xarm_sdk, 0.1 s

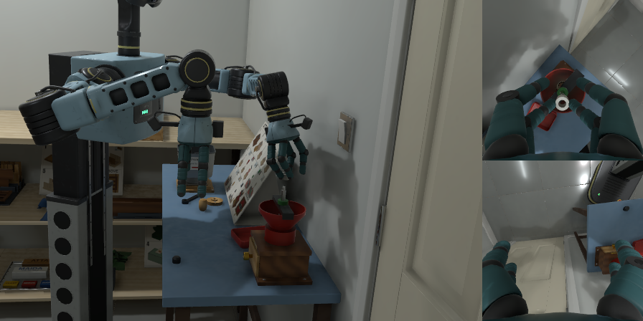R 418 -448 335, 0 1 -100, -30 95 1, 112, tips 19 -79 123, 19 79 123, -19 79 123, -19 -79 123. L 556 -110 280, 30 -13 -94, -43 -90 -1, 37, tips 19 27 131, 19 -26 131, -19 -17 130, -19 16 130. Base. Camera 748 -1377 653, -24 93 -27, 96 26 6
right.set_servo_cartesian([418.4, -447.5, 334.7, 179.7, 0.1, -162.6])
right.set_gripper_position(850)
right.move_thumb(18.7, -79.1, 123.1)
right.move_index(18.6, 79.1, 122.8)
right.move_middle(-18.6, 79.0, 122.6)
right.move_ring(-18.6, -79.3, 123.2)
left.set_servo_cartesian([556.0, -110.1, 280.3, -179.5, -19.4, -25.6])
left.set_gripper_position(282)
left.move_thumb(18.9, 26.9, 131.1)
left.move_index(18.6, -26.4, 130.8)
left.move_middle(-18.6, -17.3, 130.4)
left.move_ring(-18.6, 16.5, 130.2)
base.move(0.0, 0.0, 0.0)

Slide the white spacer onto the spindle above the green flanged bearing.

right.set_servo_cartesian([418.7, -446.2, 335.2, 179.7, 0.1, -162.6])
right.move_thumb(18.7, -79.7, 122.8)
right.move_index(18.6, 79.8, 122.2)
right.move_middle(-18.6, 79.6, 122.6)
right.move_ring(-18.6, -80.3, 122.2)
left.set_servo_cartesian([556.4, -113.2, 267.7, -179.7, -19.8, -26.8])
left.set_gripper_position(283)
left.move_thumb(18.9, 27.1, 131.1)
left.move_index(18.6, -26.7, 130.8)
left.move_middle(-18.6, -10.7, 128.7)
left.move_ring(-18.6, 9.1, 127.8)
base.move(-0.3, 0.1, 0.0)
